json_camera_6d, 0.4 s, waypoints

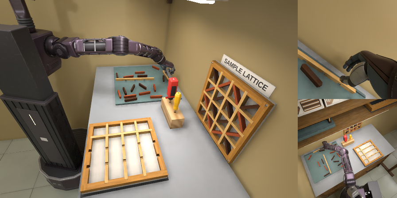R 147 -188 1099, 12 77 62, 98 -19 4, 19, tips 13 23 104, 20 55 105, 6 55 106, -9 34 55, -18 33 50. Base. Camera 614, 5 -79 -61
{"arm": {"position": [0.147, -0.188, 1.099], "rotation": [-0.146, -0.608, 0.781, 0.982, -0.187, 0.038], "gripper": 0.019, "thumb": [0.013, 0.023, 0.104], "index": [0.020, 0.055, 0.105], "middle": [0.006, 0.055, 0.106], "ring": [-0.009, 0.034, 0.055], "little": [-0.018, 0.033, 0.050]}, "base": [0.000, 0.000, 0.000]}

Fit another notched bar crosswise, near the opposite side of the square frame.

{"arm": {"position": [0.160, -0.178, 1.130], "rotation": [-0.207, -0.605, 0.769, 0.969, -0.237, 0.074], "gripper": 0.020, "thumb": [0.012, 0.023, 0.105], "index": [0.020, 0.055, 0.105], "middle": [0.006, 0.055, 0.106], "ring": [-0.009, 0.034, 0.055], "little": [-0.017, 0.033, 0.050]}, "base": [0.000, 0.000, 0.001]}
